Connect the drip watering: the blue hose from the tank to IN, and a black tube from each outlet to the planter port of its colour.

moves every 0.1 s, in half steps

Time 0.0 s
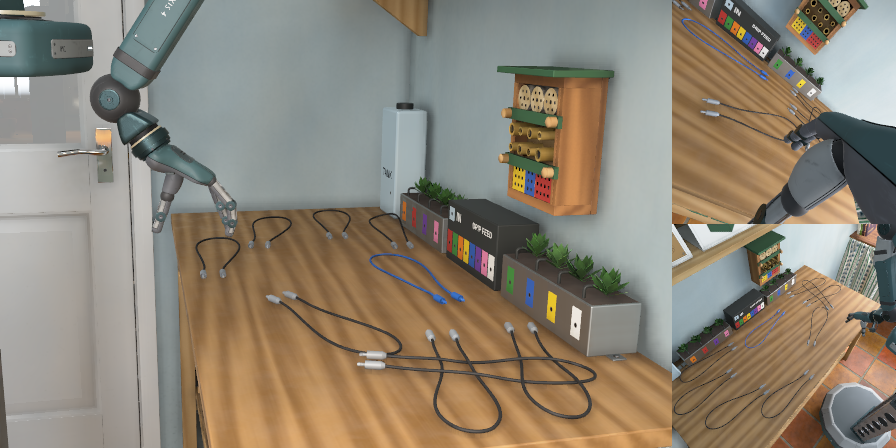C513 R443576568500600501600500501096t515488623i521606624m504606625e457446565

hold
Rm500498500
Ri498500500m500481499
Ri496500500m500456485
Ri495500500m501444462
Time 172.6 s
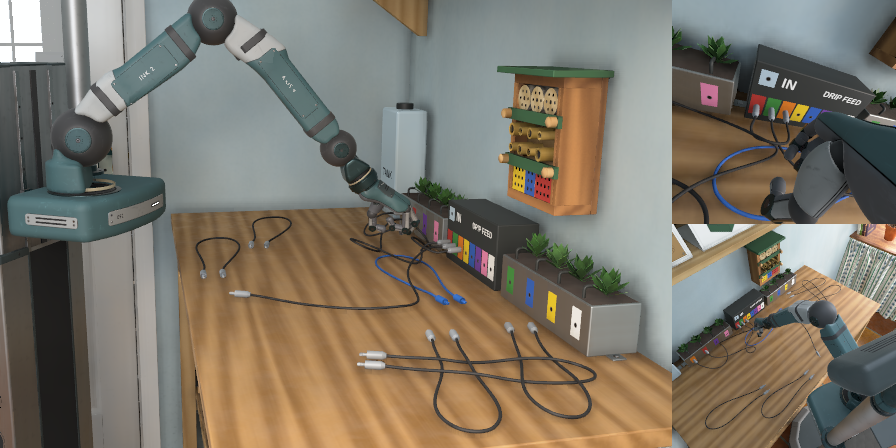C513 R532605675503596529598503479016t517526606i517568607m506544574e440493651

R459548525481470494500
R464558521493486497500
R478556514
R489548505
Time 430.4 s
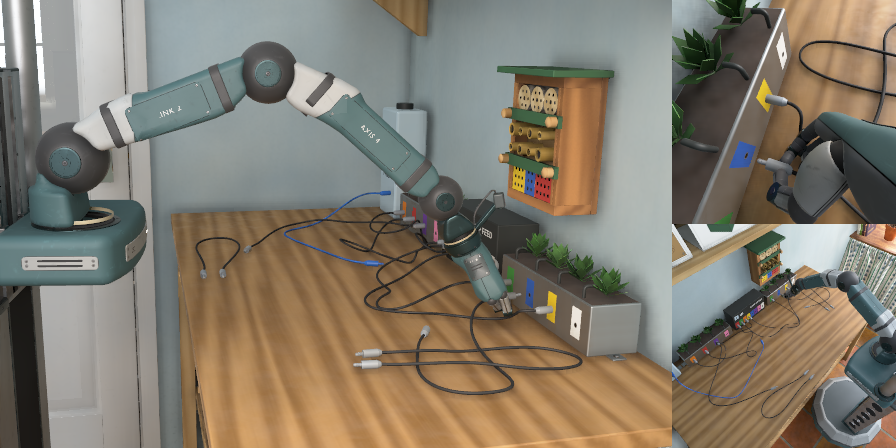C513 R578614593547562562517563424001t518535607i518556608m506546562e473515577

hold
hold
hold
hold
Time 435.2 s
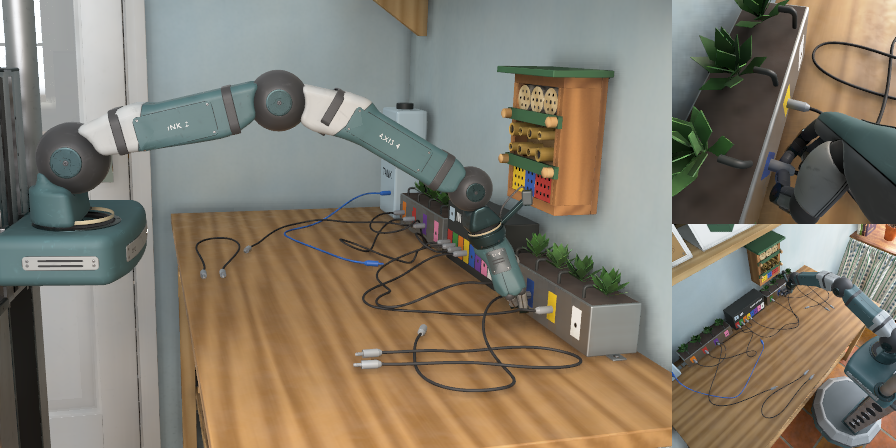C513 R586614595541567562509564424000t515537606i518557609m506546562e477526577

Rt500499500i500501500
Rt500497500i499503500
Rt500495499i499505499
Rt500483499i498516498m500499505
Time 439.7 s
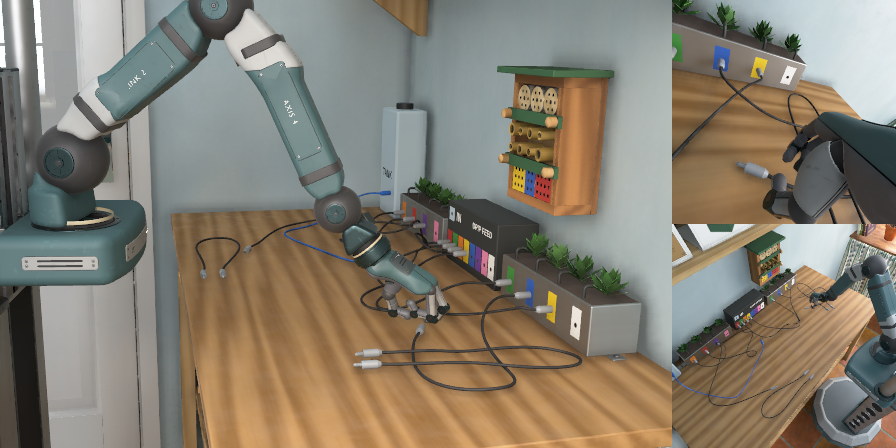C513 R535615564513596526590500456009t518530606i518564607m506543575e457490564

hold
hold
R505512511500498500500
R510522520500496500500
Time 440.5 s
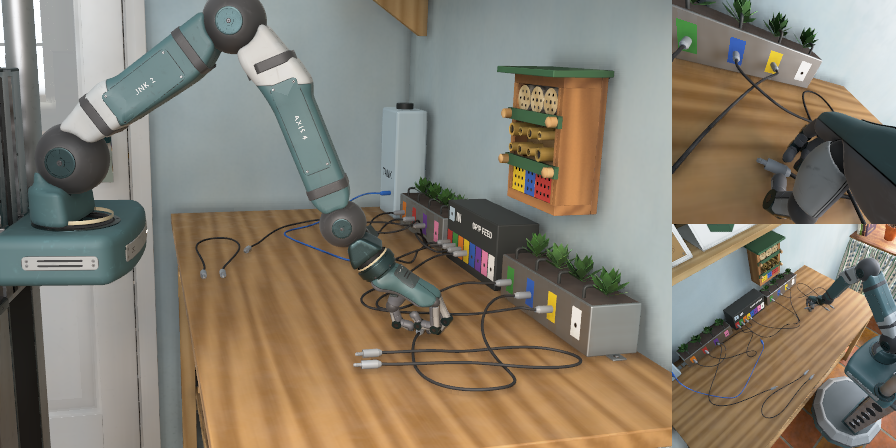C513 R538622569512596526591500459009t518530606i518564607m506543575e461495566

R501516502
R500506500500500500500
hold
R500504500
Rt500504501i500496501
hold
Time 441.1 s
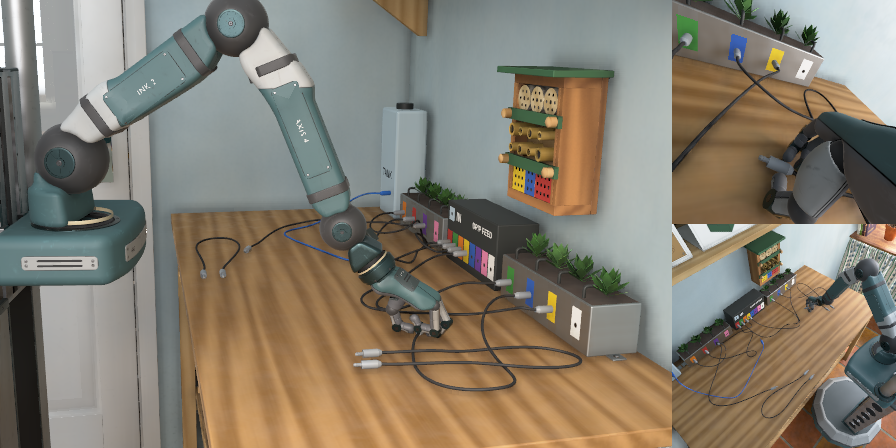C513 R538623569512596526591500459009t518530606i518564607m506543575e462496566

Ri500495500
Rt500503500i501495500
Ri501495500
Rt499500500i500499500
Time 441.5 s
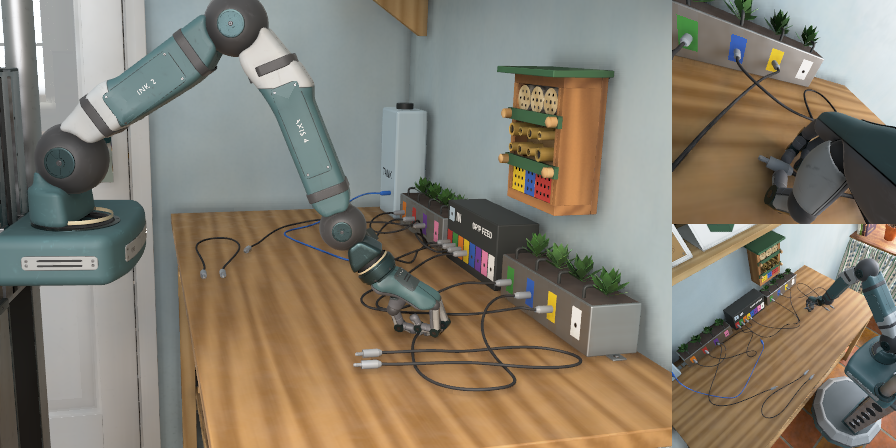C513 R538623569512596526591500459003t518534606i519559608m506543575e462496566

Rt500499499i500499499m500500499
Rt500500499i500499499m500500497
R498504501502502499500t500502499i500497499
R497504500506508495500m500500497
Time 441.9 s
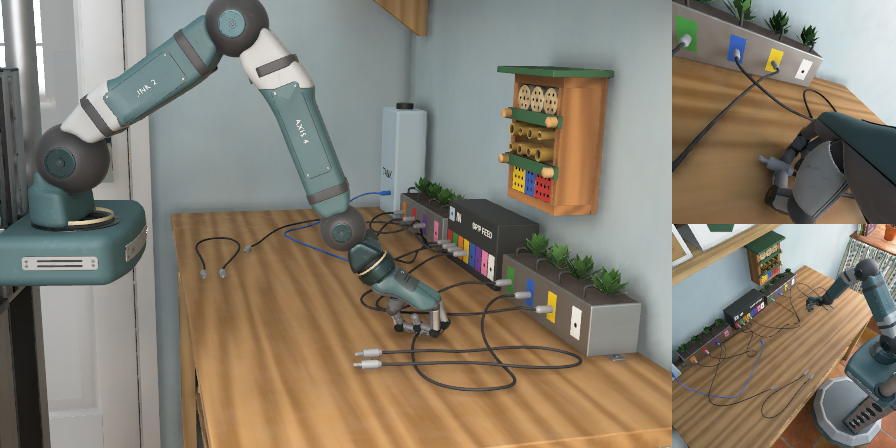C513 R538623569513595527591499458002t518533605i518558607m506543572e462496566

R497504500515518490500m500500497
R497506500523526481500
R497506500530532476500m500500497
R497508500533532471500
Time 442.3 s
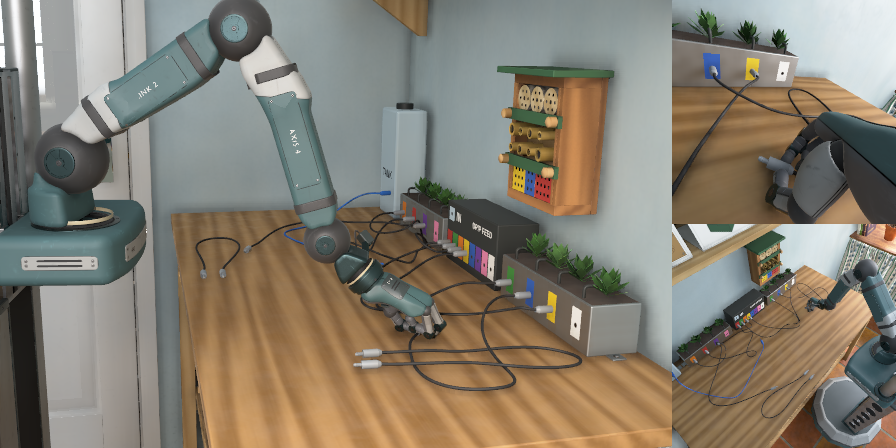C513 R538623569529588537583496444002t518534605i518558608m506543569e464498566

R500508500535532467500
R497508500534528468500m500501498
R499508498531522471500
R499508498526516474500
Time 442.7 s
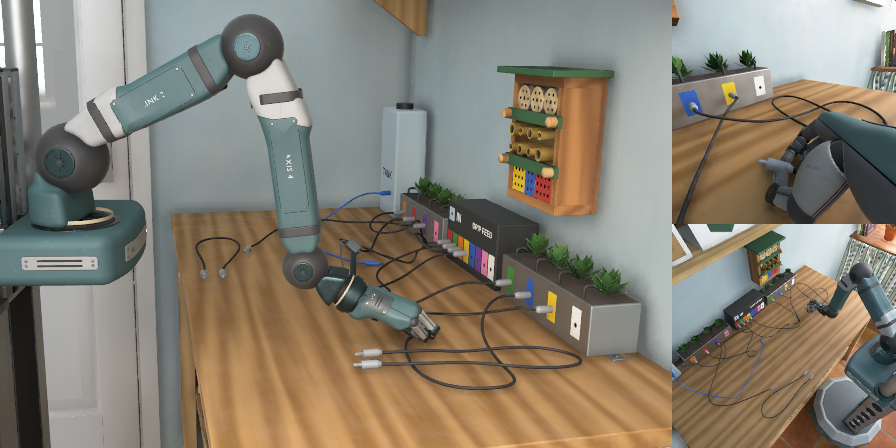C513 R539623570557567548568495427002t519535605i518558608m506544567e468505565

R500506500519512479500
R500506500
R500506500505502497500
hold
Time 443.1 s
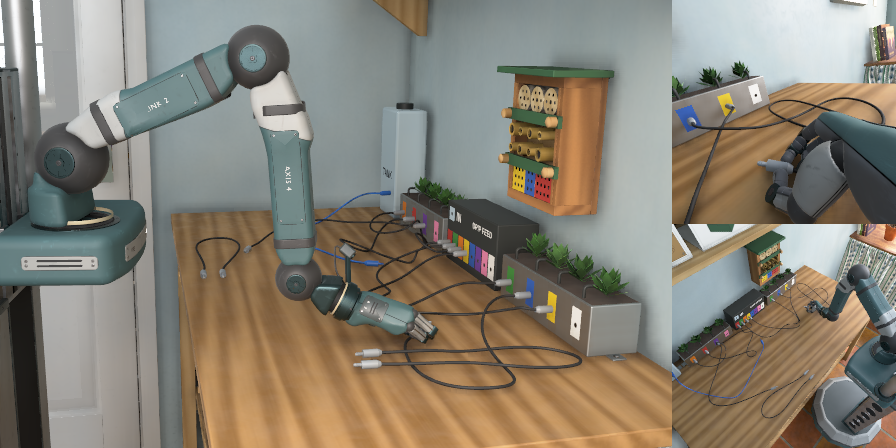C513 R539622570563559550565494424002t518534605i518558608m506545566e470509565

hold
Rt500504498i501494497
Rt501512494i503486493m500499501
Rt502521488i505479486
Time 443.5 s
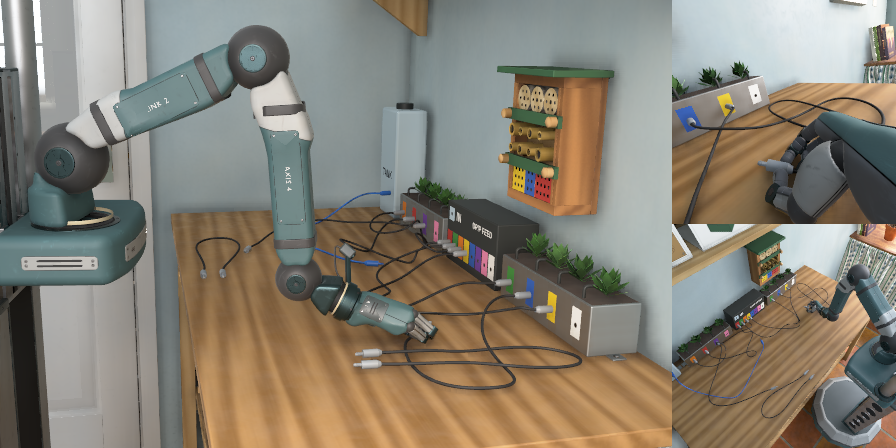C513 R539622570563559550565494424001t519534606i518557607m506544566e470509565

Rt503526483i506476482m500500499
Rm500501498
R500502503t503526482i506476481
R499484506503500500500m500500497
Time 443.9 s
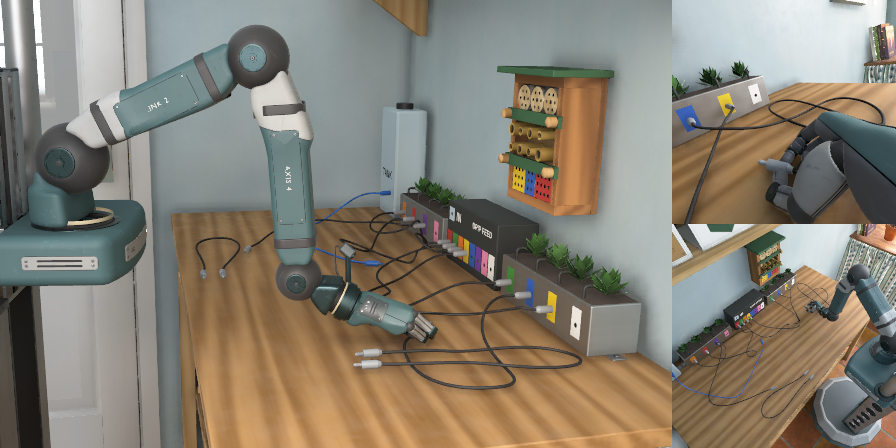C513 R539622570563559550565495424000t519535606i518557608m506545565e470509565

R502460513504500502500i506475481
R506446535513500508500t503525483i506476482m500500498
R511446563524498512500t502521486i505479485m500501498
R513452584529498516500t501518489i504482488
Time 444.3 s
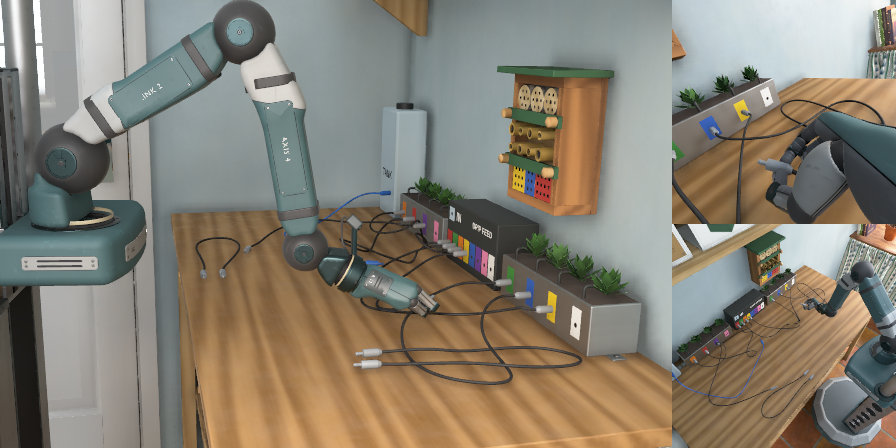C513 R541612579559557557565508425001t519535607i518557608m506545562e465499569

R516462594528500519500t500514492i503486491m500501498
R517474599531500522500m501500500
R519486605529502523500t501514492
R517496606527504525500t502517490i504483489
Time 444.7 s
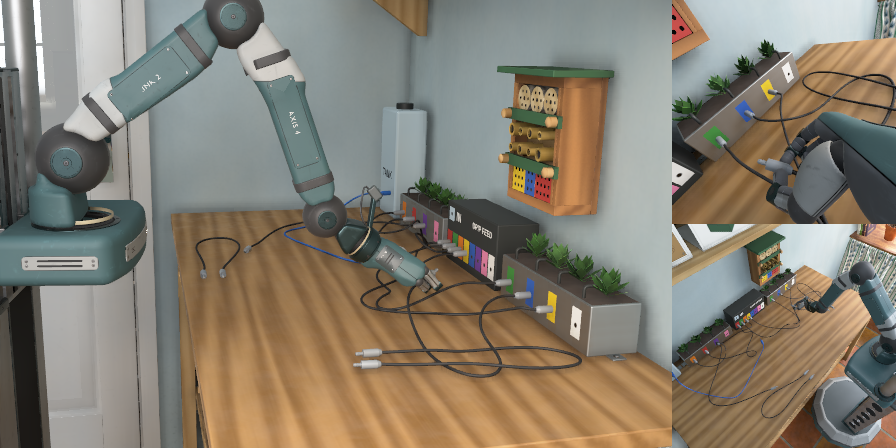C513 R544607600551552568561534428001t518535606i519557608m507545561e459493578

R515502607527506527500t502520488i504481487m500500501
R514504606525508529500t503522485i505479485
R517502606523508528500t503524483i505477483
R517502606520510528500t504526481i506475480
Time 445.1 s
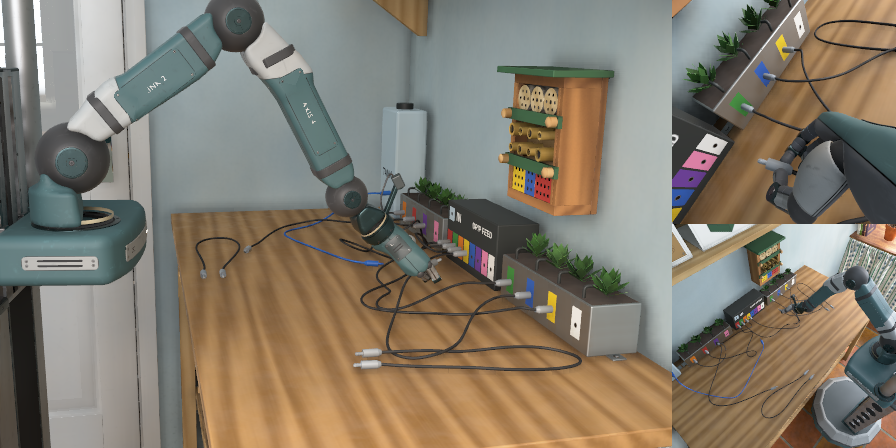C513 R547607622545549574548557433001t518535606i518557608m507546562e459495587

R515502607520512528500
R515502607518514529500
R517504606514514529500
R521506601511514526500
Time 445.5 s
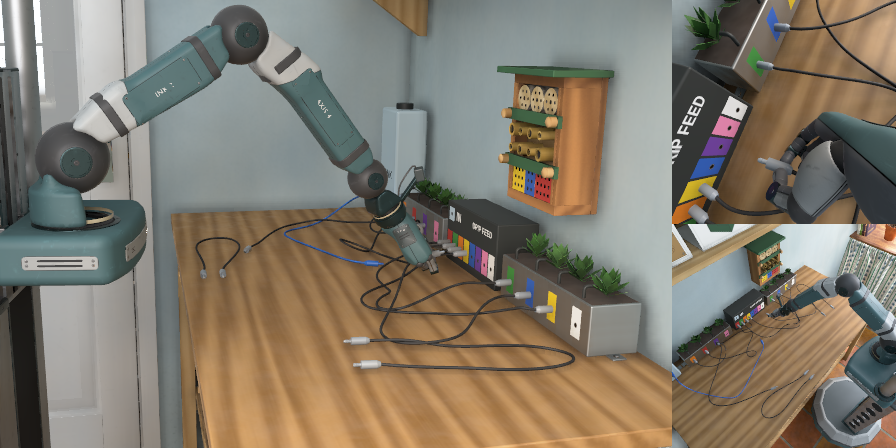C513 R551608644543550576528573437000t519536606i518557608m507546562e460500597

R525510590509514523500
R535516566506512515500
R544520540503508508500
R545522522
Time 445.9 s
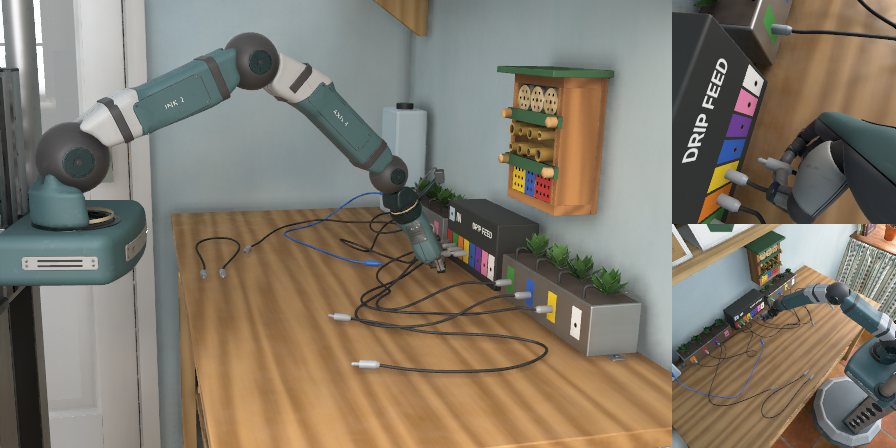C513 R559612657543551574515577438000t519536606i518557608m507546562e464511604

R541520512t502523484i505478483
R525512504t502519488i505481487
Rt501516491i503484490m500500499
Rt501512493i503487492
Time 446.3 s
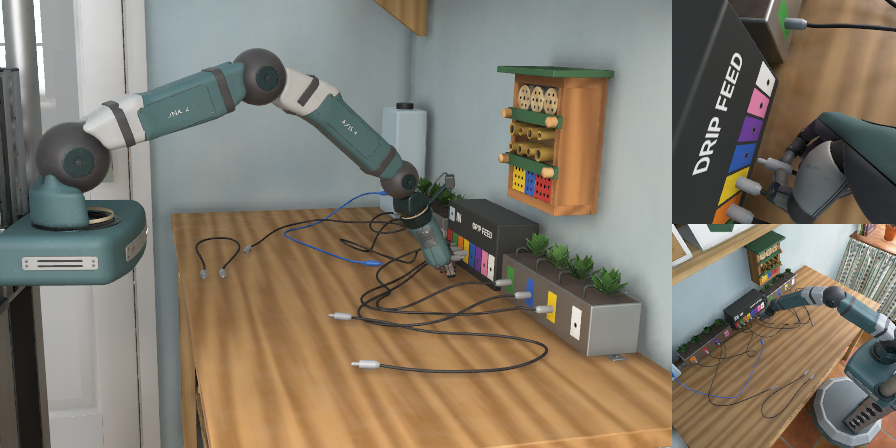C513 R563614658544551574516577438001t519536606i518557608m507546562e466518605

hold
R500500500m500500501
hold
hold
R506498501497500507500
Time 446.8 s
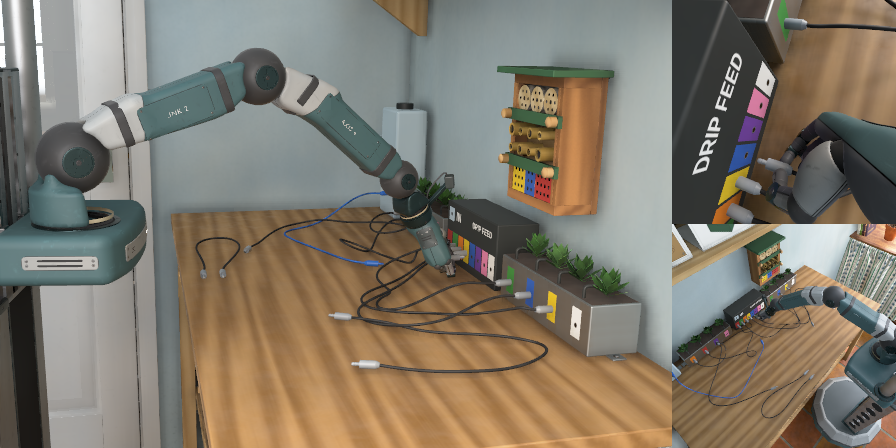C513 R563614658543551574515577438001t519535606i518557608m507546562e466518605

R511498502494502512500
R514498502
R512498503498500504500
R508500501
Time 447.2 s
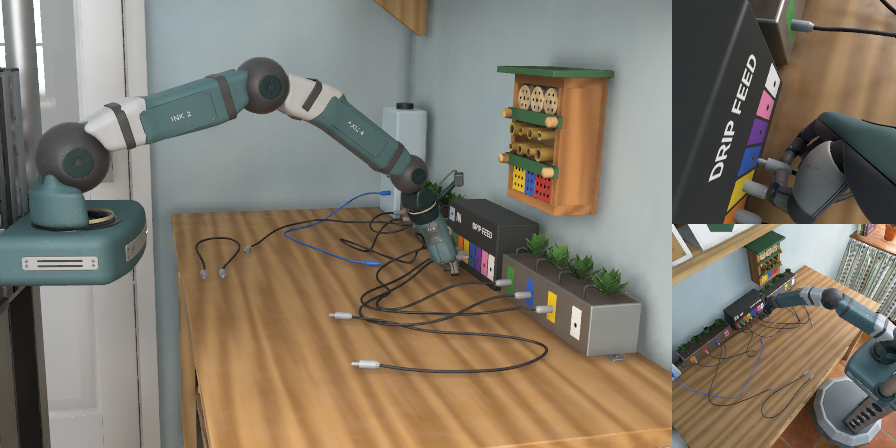C513 R565614658541555573511576436001t519535606i518557608m507546562e468521605

R506500501
hold
hold
hold
R504500499
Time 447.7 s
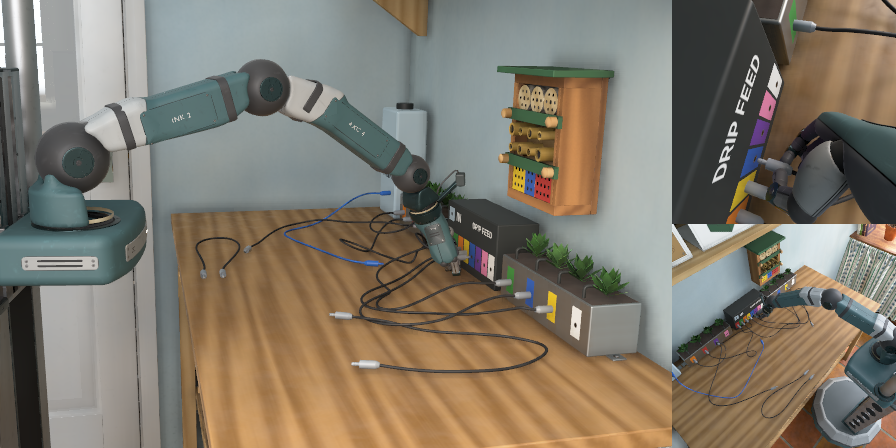C513 R566614658541555573511576436001t519535606i518557608m507546562e468522605

R507500500
R507500500
R508500501
R508500501
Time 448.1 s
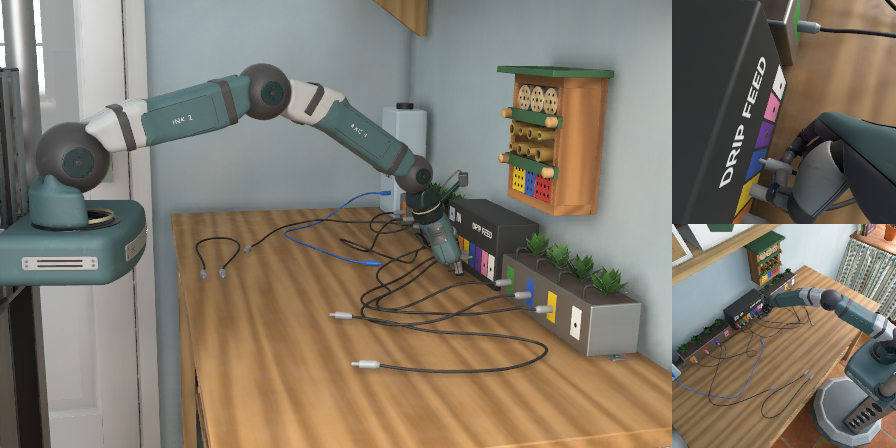C513 R568614659541556572511576436001t518535606i518556608m507546562e469524605

R507498503
Rt502516491i503485491
R504498502t502519489i504483488
Rt503521487i505480486
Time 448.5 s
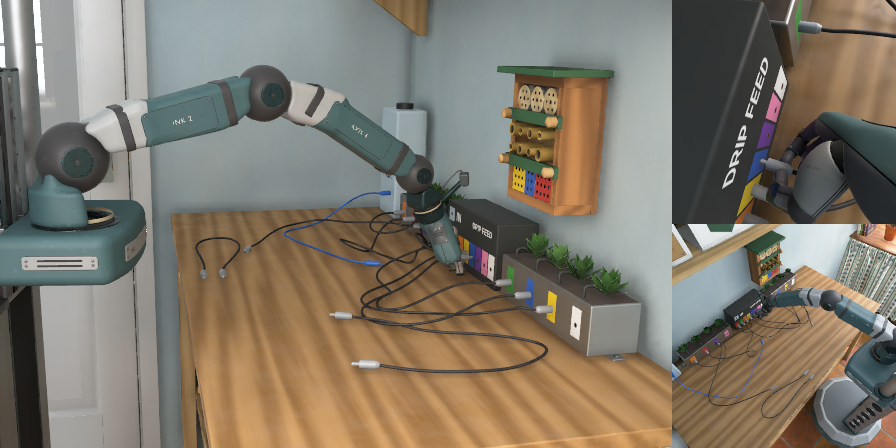C513 R568614659541556572511576436001t518535606i518557608m507546562e469525606

Rt503523485i505478484
R504498502t504526481i506476480
R511496505
R516494508
R523492511
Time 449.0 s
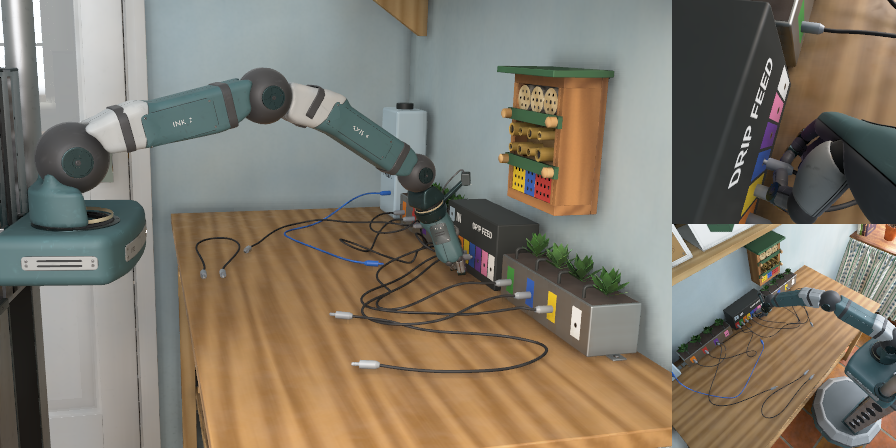C513 R569614659541556572511576436000t518536606i518557608m507546562e469526606

R525490511
R527490510
R524492510500498497500
hold
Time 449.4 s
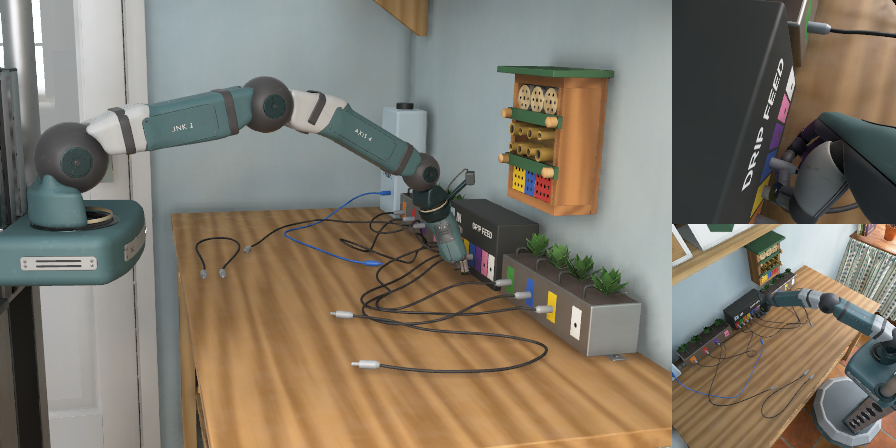C513 R571613660540556572510576435000t517537605i518558608m507546562e470530606

R519492509t505524484i506474480
hold
hold
R511494505
R504498502
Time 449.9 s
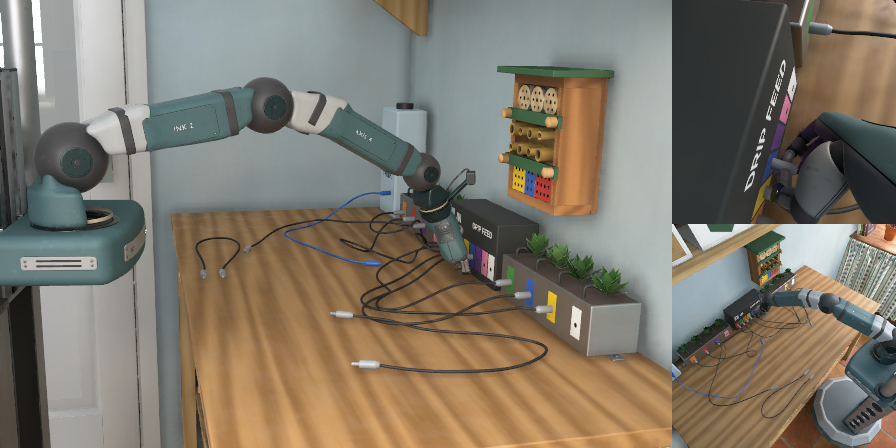C513 R571613660541556572511576435000t515537605i518558609m507546562e470530606

R500498500
R496500498
R496500498
R497500500
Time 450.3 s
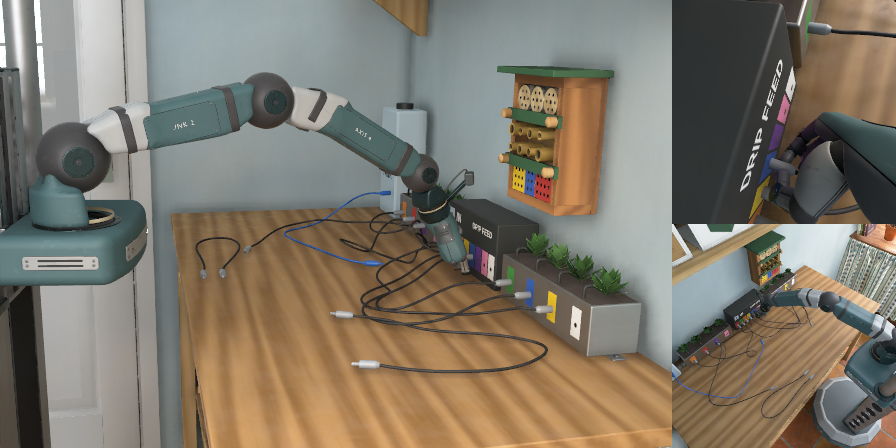C513 R571613660541555572511576436000t516537605i518558609m507546562e470528606

Rt505524483i506476481
Rt504521486i505478484
Rt503516490i504483489
Rt501506497i501493497
Rt500499500i500501500
Rt500497500i500503500
Rt500495500i500505499
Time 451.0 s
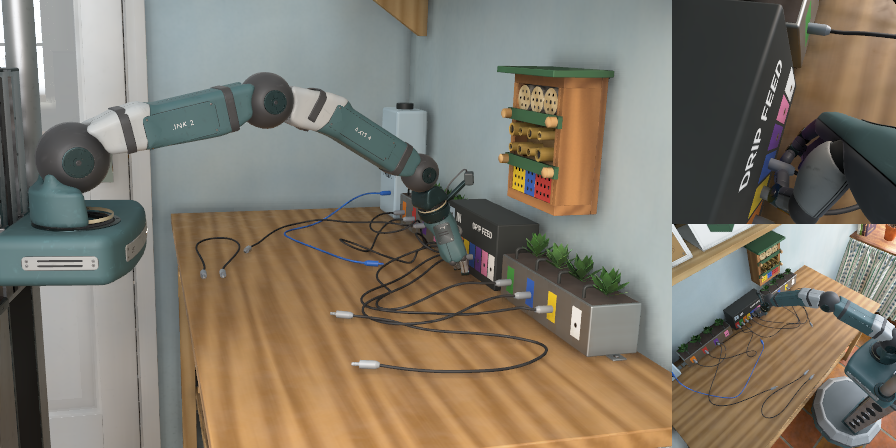C513 R571613659541556573512576436002t517535606i518559609m507546562e470528606

Rt499483500i499517499m500499505
Rt498481503i497525499m500499506
Rt499486503i497517500
Rt500492502i499506501m499500506
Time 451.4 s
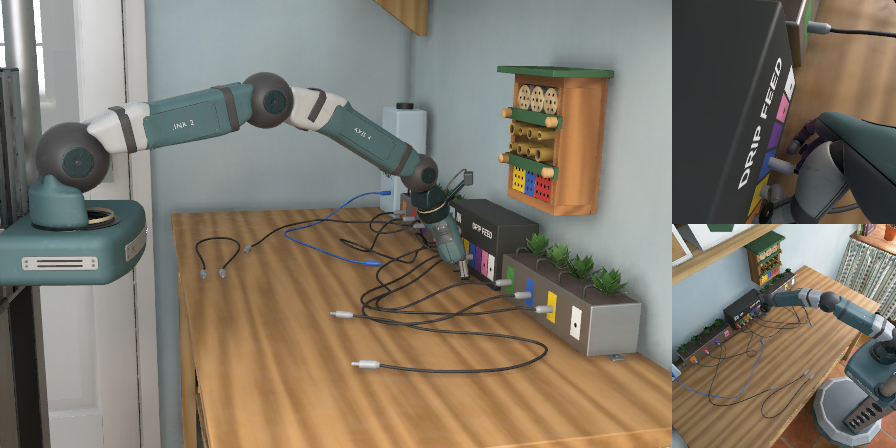C513 R570613660541556573512576436028t515519607i516578608m507544567e470528606

Ri500499501m499500505
Ri500498501m500499505
Ri500499500m500499503
Rm500499503
hold
R500500500
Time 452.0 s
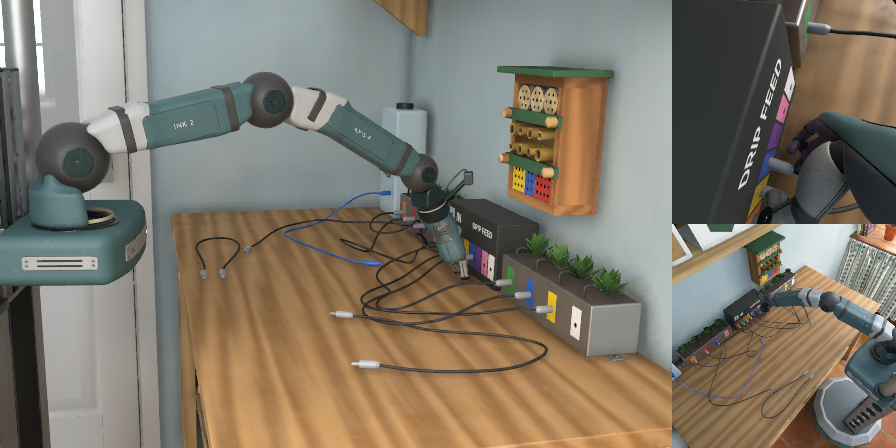C513 R570613660541556573512576436032t516514609i516579609m506543574e470528606

Rm500501502
R498498497
R490488485500502500500
R479476474
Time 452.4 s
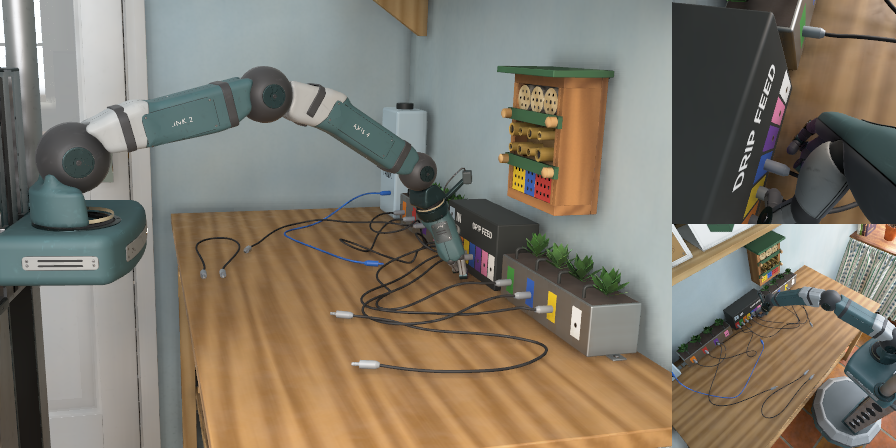C513 R569612658541556572511576436033t516514609i516579609m506544576e469525605

R463464472m500500499
R450460479
R444458484
R442460485500498500500
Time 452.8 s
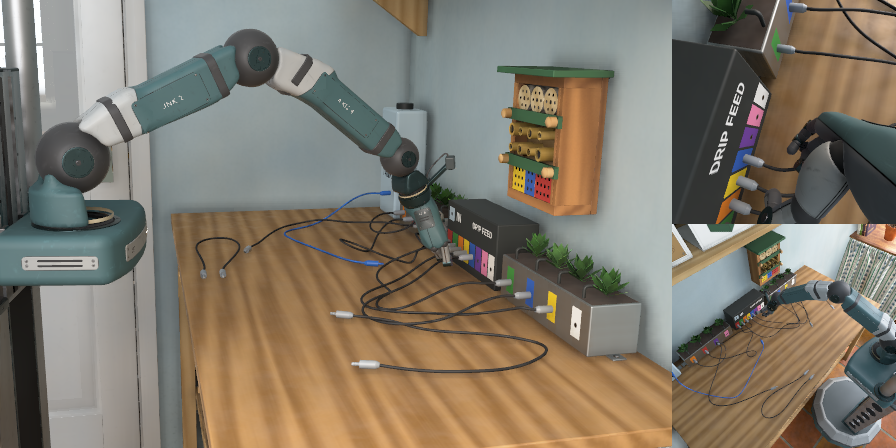C513 R560605654541555572511576436033t516514609i516579609m506544575e464510602

R449466487
R460472492498498501500
R478484496
hold
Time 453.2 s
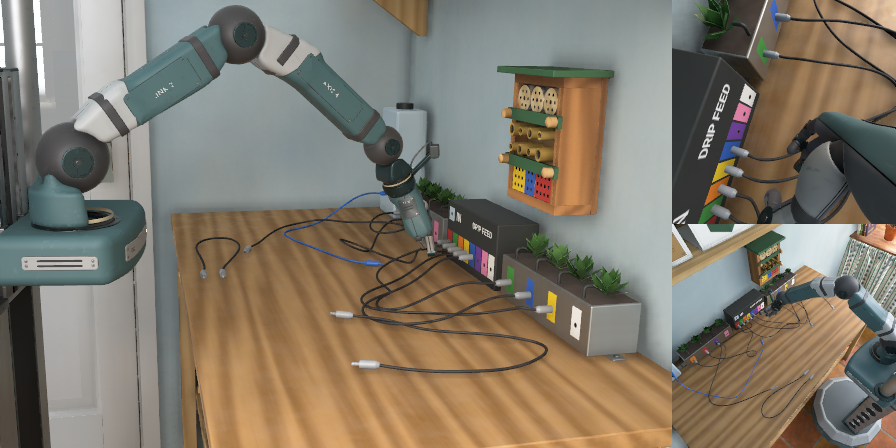C513 R552599651540555573512576436033t516514609i516579609m506544575e458500600

hold
R501500502500500500500
R498500497t501505498i501494498
R491500477498496497500t501512498i501488499
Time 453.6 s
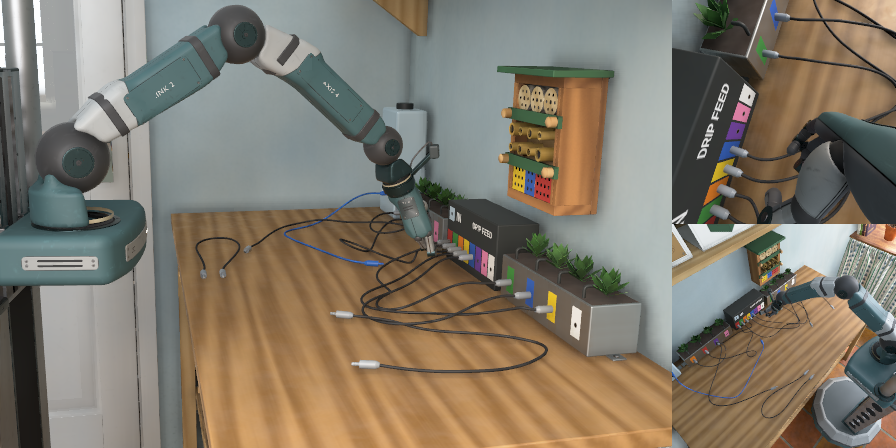C513 R551599651540556573512576436029t516516608i516576608m506544575e458500600

R483500453494490495500i501489499
R476500429491486491500t501510499i501495500
R471500412489484488500t500503500
R467502403486482488500t500501498i501494497m500500498
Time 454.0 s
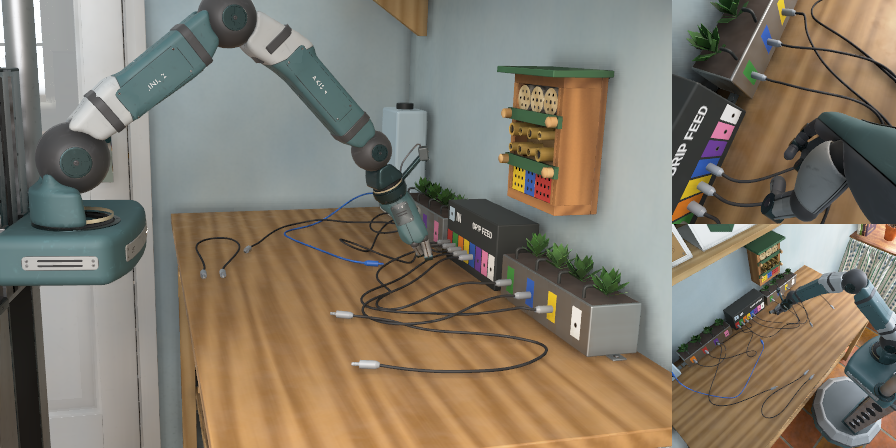C513 R546599636537558573524570432014t517527607i517569608m506544574e455493594

R467502398485482489500t500496500i500497500m500500499
R467500396485484489500t500501500m500500501
R465500397485486489500t500503499i500497499m500500501
R465502397483486490500t501515495i502487494m500500498
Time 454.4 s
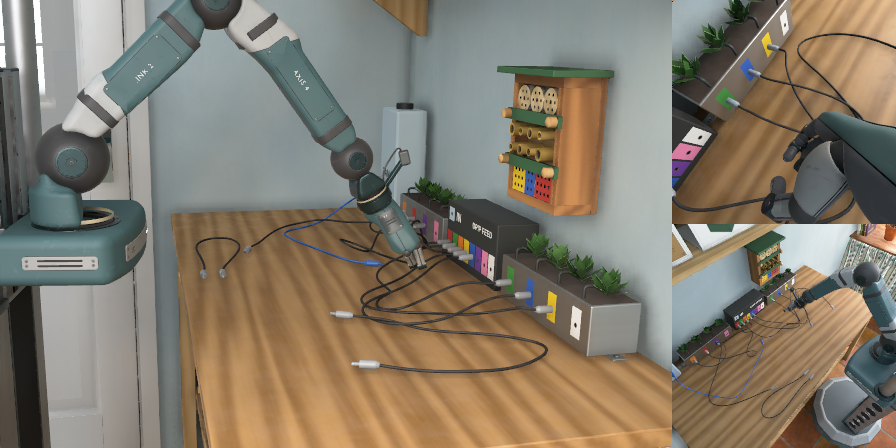C513 R538600615534563570538559429011t517528606i518564607m506543574e451486585

R465502397480486490500t500502499i500497499m500500499
R467502396480486490500t500499502i499503502m500500501
R468502397481488491500t500494503m500500502
R468500397480490492500i499505502
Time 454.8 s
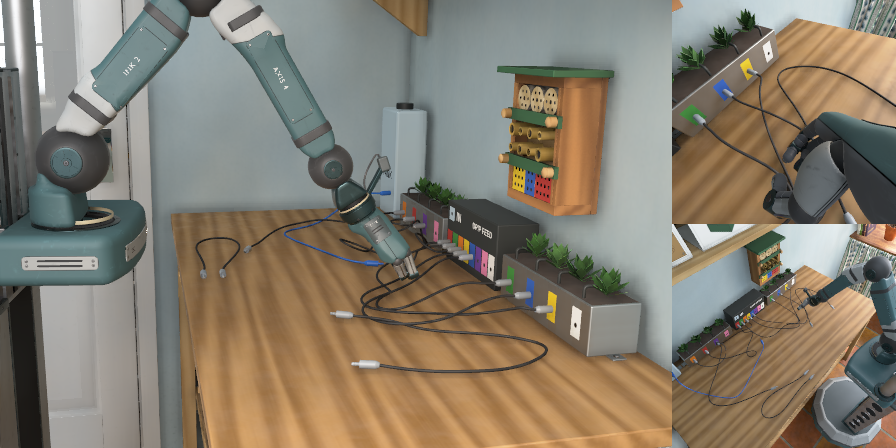C513 R531600594532570564549546425010t517529606i518564608m506543574e447481576

R465500397480490492500
R465500397478492494500
R465502397478492494500
R465502397477492495500
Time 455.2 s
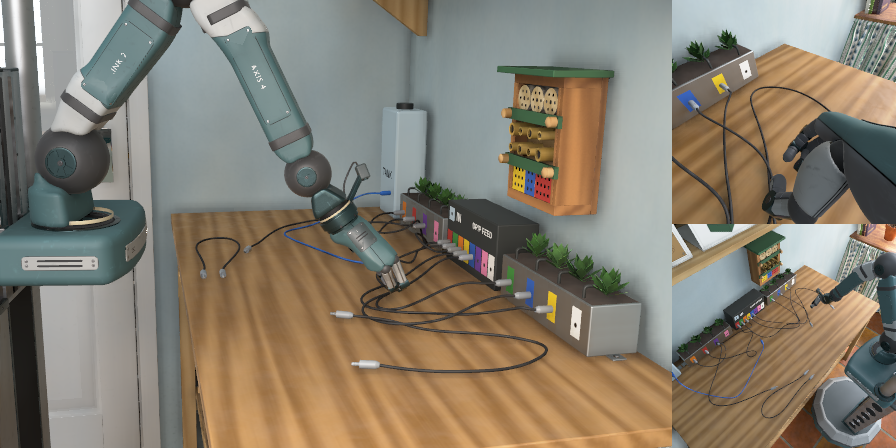C513 R525600575532577556555533423011t517529606i517565608m506543574e443478568

R465502397478494496500
R465500397476494498500
R465502397476494498500
R468506400477496499500
